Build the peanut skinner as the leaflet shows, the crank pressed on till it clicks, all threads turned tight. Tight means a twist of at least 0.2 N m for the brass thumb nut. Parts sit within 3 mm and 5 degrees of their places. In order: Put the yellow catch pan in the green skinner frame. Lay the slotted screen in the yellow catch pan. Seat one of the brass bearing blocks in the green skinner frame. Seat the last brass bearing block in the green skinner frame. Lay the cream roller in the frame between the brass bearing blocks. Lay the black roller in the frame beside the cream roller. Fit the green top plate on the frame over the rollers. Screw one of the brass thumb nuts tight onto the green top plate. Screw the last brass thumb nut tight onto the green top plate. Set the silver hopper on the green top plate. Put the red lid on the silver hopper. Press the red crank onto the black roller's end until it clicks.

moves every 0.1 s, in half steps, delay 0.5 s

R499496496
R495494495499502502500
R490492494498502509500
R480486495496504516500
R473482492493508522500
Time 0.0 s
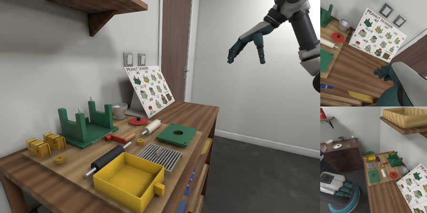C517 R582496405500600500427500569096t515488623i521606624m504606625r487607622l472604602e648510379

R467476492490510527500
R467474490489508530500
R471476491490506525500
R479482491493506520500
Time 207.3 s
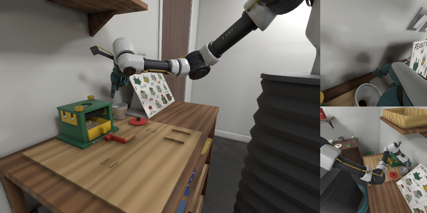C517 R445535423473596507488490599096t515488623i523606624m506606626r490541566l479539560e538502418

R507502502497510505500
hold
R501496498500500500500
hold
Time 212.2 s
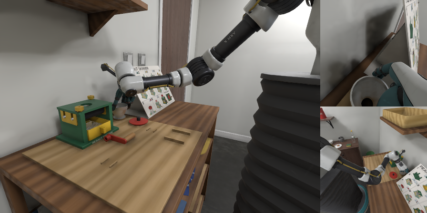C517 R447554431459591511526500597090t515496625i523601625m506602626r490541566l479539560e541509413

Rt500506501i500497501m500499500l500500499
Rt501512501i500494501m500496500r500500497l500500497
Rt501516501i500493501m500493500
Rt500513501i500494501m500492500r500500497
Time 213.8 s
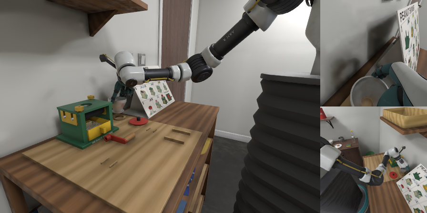C517 R446543428458590509520500598082t515499625i524596626m506596625r490541558l479540553e540504418

R469452423500474500500
R467468418500474500500
R467486416500476502500
R468500419500478502500
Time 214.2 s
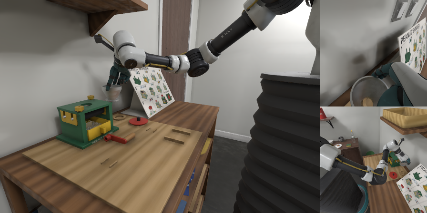C517 R443526419457590502505500600082t515499625i524596626m506596625r490542556l478541551e536500420

R473512433500480500500
R478516446500484500500
R486514462500488502500
R494510475500492502500
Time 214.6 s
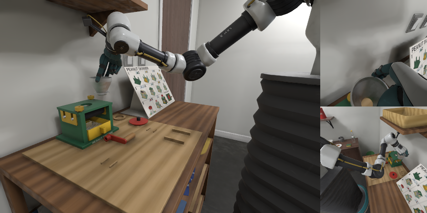C517 R436516404458591494486500599082t515499625i524596626m506596625r490542556l478542551e530503407

R500504490
hold
hold
hold
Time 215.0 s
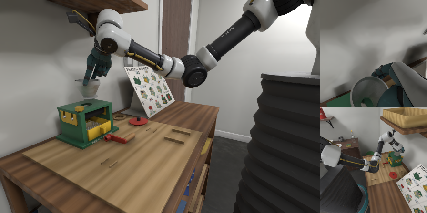C517 R430518390460591489473500596082t515499625i524596626m506596625r490542556l478542551e528507393

hold
hold
R504494499
hold
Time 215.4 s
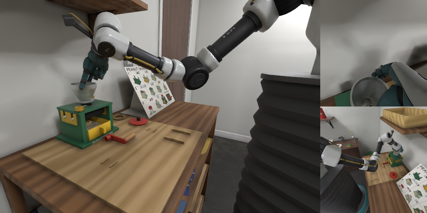C517 R429520387459591488469499595082t515499625i524596626m506596625r490542556l478542551e528509390

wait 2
R504498501
R504502501
R504506501
R502508500501500498500
R502506500
R502504500
R504504499
R504504499
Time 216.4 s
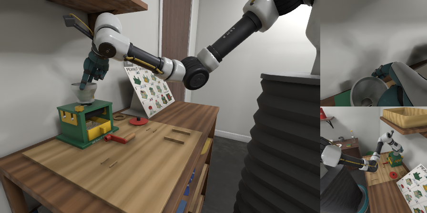C517 R429521387459591487469499595082t515499625i524596626m506596625r490542556l478542551e528509390

R504502499i498494501m501491500r500501499
R504500499
hold
hold
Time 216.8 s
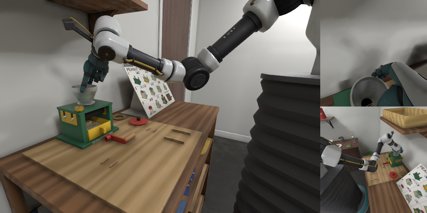C517 R429523387460591488469499595082t515499625i524596626m506596625r490542556l478542551e528509390

R502498500t500510501i500495501m500494500
R502496500t500503500i500498500m500498500
Rt500499500i500501500m500501500
Rt500497500i500503500m500503500
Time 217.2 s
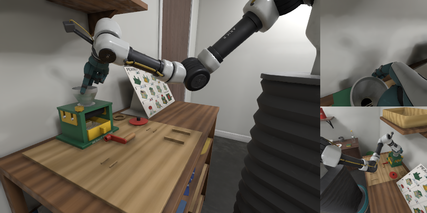C517 R429524387460591488469499595082t515499625i523596626m507596625r490543556l478542551e529509390

Rt500496500i500505499m500505500
Rt500493499i500506499m500508500r500498504l500499504
Rt500495499i500504499m500505500r500499504l500499503
R504496499r500498507l501498506
Rt500499500l500500503
Rr500500504l500500503
Rr500500502l500500502
Rr500500502
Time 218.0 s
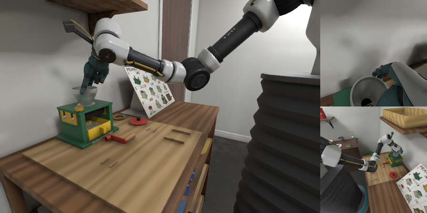C517 R429524387460591488469499595094t515493624i524602625m507602625r490542557l478541551e529509390

hold
R504494499r500500502l501500501
R504490501
R506482500
